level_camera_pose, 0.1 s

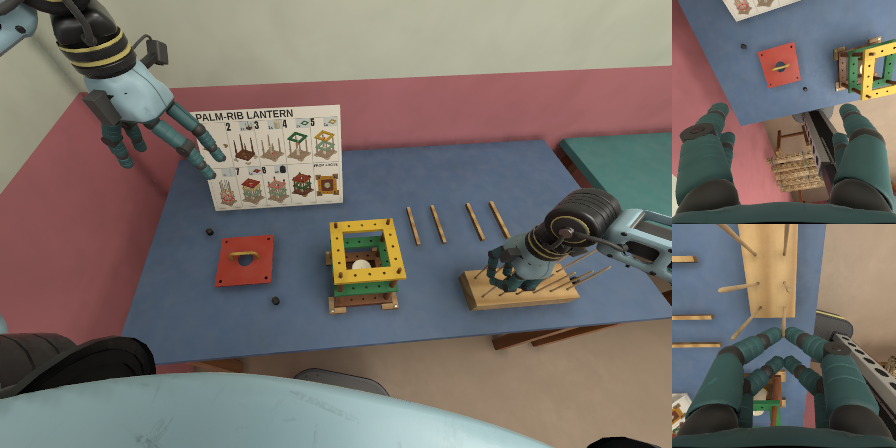R 353 539 220, 0 100 0, 8 0 -100, 1, tips 18 -9 131, 19 8 132, -19 6 131, -19 -8 131. L -249 284 307, 0 100 0, 99 0 -17, 112, tips 19 66 131, 19 -66 131, -19 -66 131, -19 66 131. Base. Camera 719, 0 84 55, 100 0 0
R588635305500600500508500400001t500500500i500500500m500500500r500500500 L438571327500600500599500483112t500500500i500500500m500500500r500500500 B500500500

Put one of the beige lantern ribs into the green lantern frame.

R588629305500600500508500400000t500502499i500496499m500499500r500502500 L438571327500600500598500483112
